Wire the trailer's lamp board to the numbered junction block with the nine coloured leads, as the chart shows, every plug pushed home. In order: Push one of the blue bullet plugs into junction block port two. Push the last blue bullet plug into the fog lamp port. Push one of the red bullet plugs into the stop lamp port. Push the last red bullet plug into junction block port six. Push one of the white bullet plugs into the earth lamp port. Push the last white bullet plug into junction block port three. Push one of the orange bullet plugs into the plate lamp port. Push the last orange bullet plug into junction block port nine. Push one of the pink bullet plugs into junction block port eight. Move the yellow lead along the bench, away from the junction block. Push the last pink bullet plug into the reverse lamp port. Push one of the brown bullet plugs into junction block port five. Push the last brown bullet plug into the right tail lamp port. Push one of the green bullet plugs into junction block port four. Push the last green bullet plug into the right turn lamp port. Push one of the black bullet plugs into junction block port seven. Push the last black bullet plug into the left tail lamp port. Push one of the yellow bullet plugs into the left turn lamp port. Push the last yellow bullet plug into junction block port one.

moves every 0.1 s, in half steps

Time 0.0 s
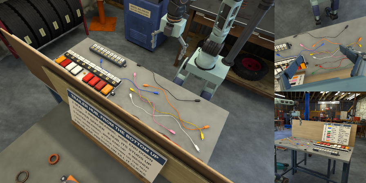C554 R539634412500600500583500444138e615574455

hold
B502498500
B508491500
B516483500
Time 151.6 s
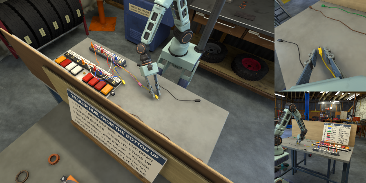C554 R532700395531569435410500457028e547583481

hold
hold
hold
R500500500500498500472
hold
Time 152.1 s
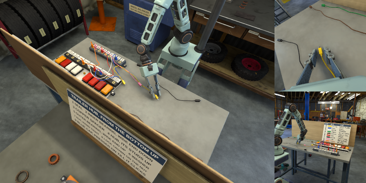C554 R533700395531569435410500457026e547583480

hold
hold
hold
hold
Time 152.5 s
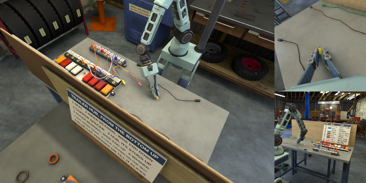C554 R533701395531569435410500456012e547583480

hold
hold
R510488485
R521478469
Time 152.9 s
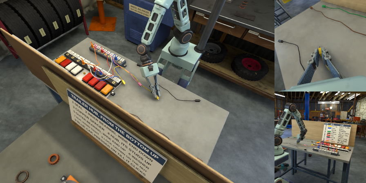C554 R534699392531569435410500456011e547583480

R539480454
R554486445
R565490436
R569494433
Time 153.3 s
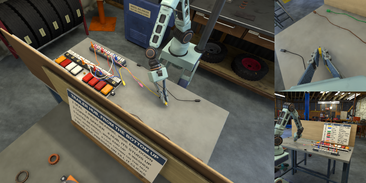C554 R546696380531569435410500456011e552582477

R572496433
R573496436
R574496434
R571498434
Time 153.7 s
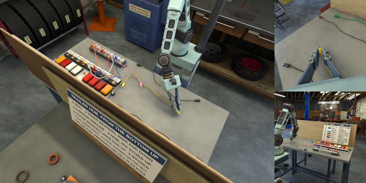C554 R563695365531569435410500456011e554583470

R571498434
R571498434
R574498434
R573498436
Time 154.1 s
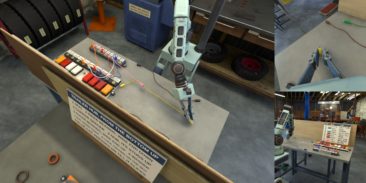C554 R579695350532569435410500456011e556586461

R574496434
R571498434
R570498436
R572498433
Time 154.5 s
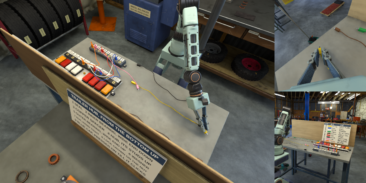C554 R595695336532569435410500456011e562590450

R572498433
R572496433
R568496439
R560498447
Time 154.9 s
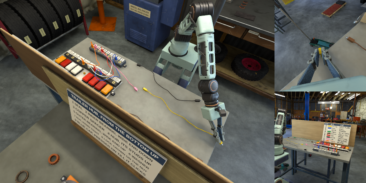C554 R610695322532569436410500456011e576595439

R547498455
R535498466
R517498482
hold
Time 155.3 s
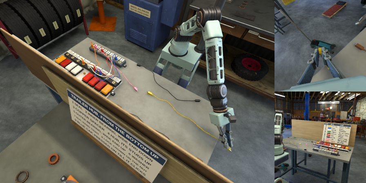C554 R617695316532569435410500456011e585599435

R500500500
hold
R497500501
R481500504
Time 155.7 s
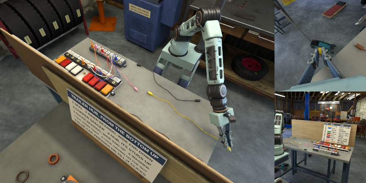C554 R616695316532569435410500456011e584599435

R461500508
R442500511
R432500512
R422502515
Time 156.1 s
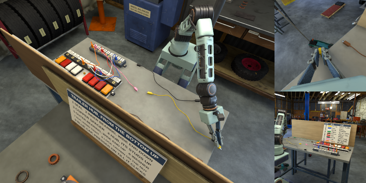C554 R603695318532569435410500456011e577598436

R424506516
R435512514
R451520512
R471524511
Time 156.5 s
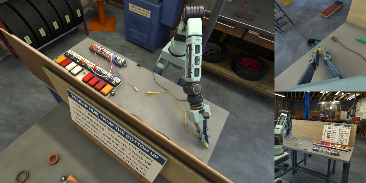C554 R590698321532569435410500456011e567598438

R486520507
R495514504
hold
hold
hold
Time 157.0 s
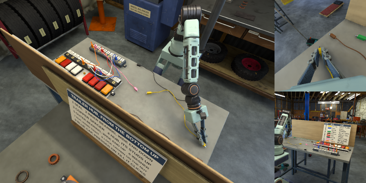C554 R589700322532569435410500456011e564599438

R498500499500502500516
hold
R502500501500500500500
hold
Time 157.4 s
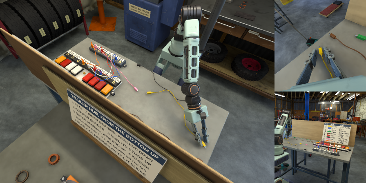C554 R589700322531569435410500457028e564599438

hold
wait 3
R488484511
R474466524500498500500
R461448536498496499500
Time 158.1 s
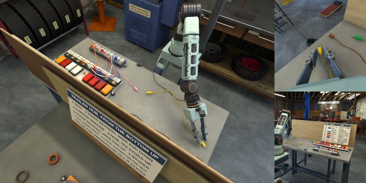C554 R586697325531569435410500456028e564596441

R455442545
R447438553498496499500
R441440559498496499500
R433450563498496499500
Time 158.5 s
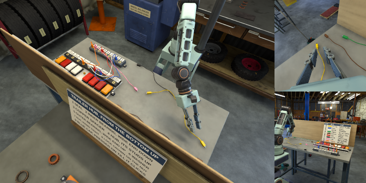C554 R575684336534568434411500454028e563587454

R432460568499496497500
R429470570499494497500
R427478572
R427486572500496500500
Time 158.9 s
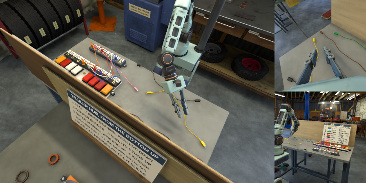C554 R559676351536566435412500452028e561582466

R426490573498494499500
R424494574
R424496574498496499500
R425500575498494499500
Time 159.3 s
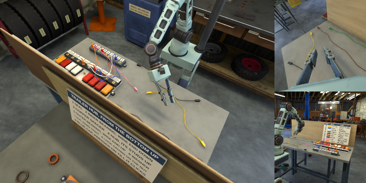C554 R543674368539565435414500449028e559581473

R424502574
R425504572501496498500
R426504573499496497500
R427508572498496499500
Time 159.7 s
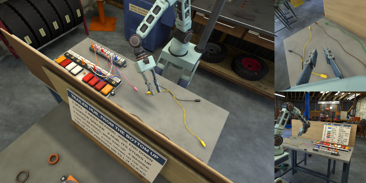C554 R526675384541564435416500446028e553581476

R425510572498496499500
R426514573498494499500
R426520573
R429530570500496500500
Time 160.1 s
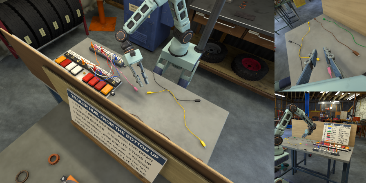C554 R510678400544563435417500444028e544585478

R432540565498496499500
R443552556498496499500
R455556545500496500500
R466550533
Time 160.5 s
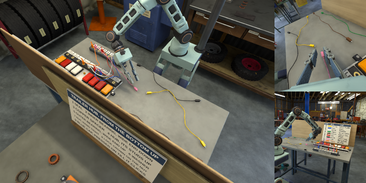C554 R497688413546562436419500441028e531592478

R474540524500498500500
R488522514
R497506505500500500500
hold
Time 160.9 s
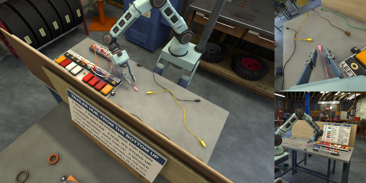C554 R494694416547561436420500440028e526596478

R501500498
hold
hold
R508508491
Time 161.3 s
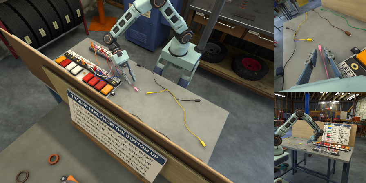C554 R494694416547561437420500440028e527596478

R514518483500498500500
R516520480500496500500
R516520480
R516518480500498500500
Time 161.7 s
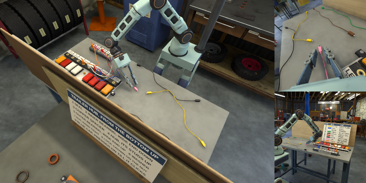C554 R497698412548561437421500439028e526597476

R513514485500498500500
R509512490500498500500
R507508493
R503504495
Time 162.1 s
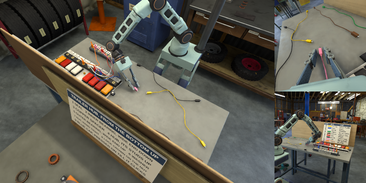C554 R499700409549561438422500438028e525598475

hold
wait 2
R500500500500500500472
hold
hold
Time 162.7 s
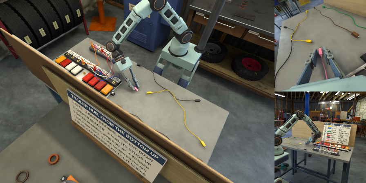C554 R500701409549561438422500438020e525598474

hold
hold
hold
hold
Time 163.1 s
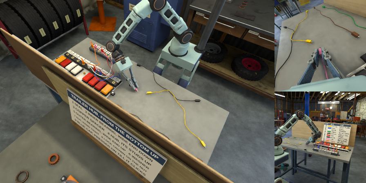C554 R500701409549561438422500438011e525598474

hold
R495478504499496504500
R488456507500492507500
R484438509502488516500
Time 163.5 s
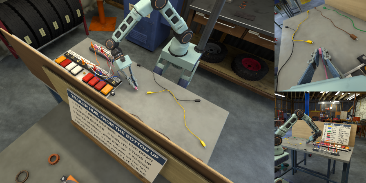C554 R498696410549563439423498436011e527596475

R483428508500482522500
R482418509499478526500
R475416512498476528500
R473420515498478528500
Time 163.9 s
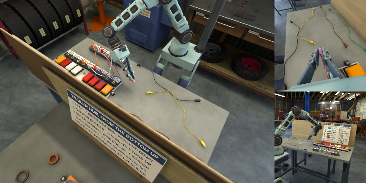C554 R494678412545572447436484425011e536589477

R466422518498478528500
R459428525500476529500
R450436531500476529500
R443446534498478528500
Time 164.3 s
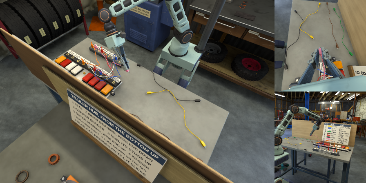C554 R485662417536581453456471415011e540587480

R437454537498478528500
R434464540500476529500
R433470542500476529500
R432474543500478529500
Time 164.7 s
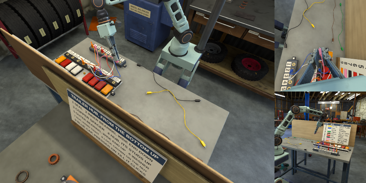C554 R471653426526587458479463409011e536588481

R432480543500478529500
R429484544500478529500
R428486546499478531500
R428492546497478529500
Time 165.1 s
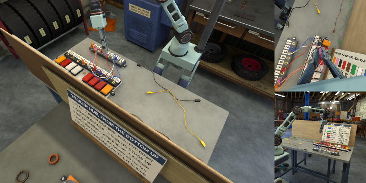C554 R455649436513591461503461408011e531591483

R428496546500478529500
R428502546500478529500
R431506545500478529500
R431512545499478531500
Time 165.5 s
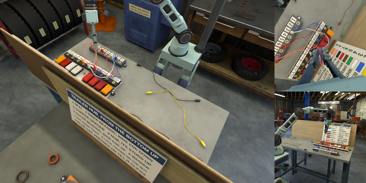C554 R439650447500592462528463411011e526595487

R428518546499476531500
R431528545500478529500
R434534545499478531500
R438538542499478531500
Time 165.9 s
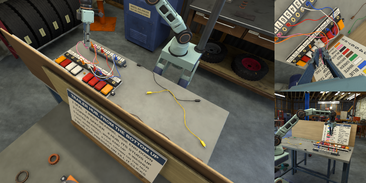C554 R424655456486590460551471419011e521598492

R439544541500478532500
R439552536500478529500
R442556533500478529500
R450564524499478531500
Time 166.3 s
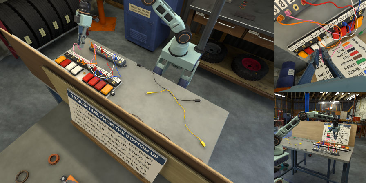C554 R410666465474586456569484429011e516602498

R460572516499478531500
R470574509499480526500
R480566501499486519500
R487556498500492510500
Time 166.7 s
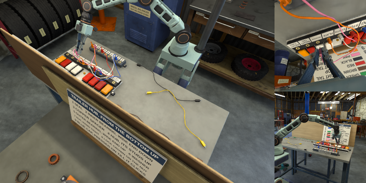C554 R403682467465579451580498440011e513606504

R491542496
R495522497
hold
hold
